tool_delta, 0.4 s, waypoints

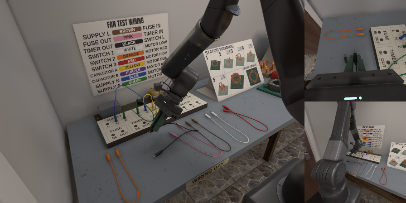R -25 415 527, -58 77 -27, -46 -4 88, 11. Base. Camera 1335, -4 49 87, 100 9 0

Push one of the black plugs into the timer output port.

R516544487518451469489 B500500500
